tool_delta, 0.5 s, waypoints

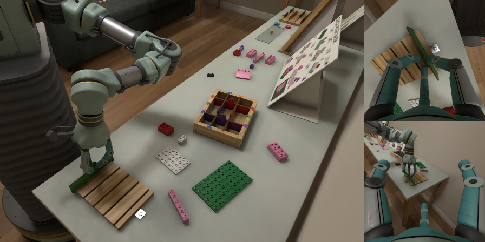R -524 390 320, 99 7 13, 11 26 -96, 142, tips 0 -82 147, 71 41 147, -71 41 147. L -230 583 435, -13 98 -16, -79 0 61, 18, tips 0 17 147, 15 -9 147, -14 -8 147. Base. Camera 642, 2 68 73, 100 -3 0

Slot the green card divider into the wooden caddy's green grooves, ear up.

R500500500500500500500 L500500500500500500485t500494499i492505499m505503499
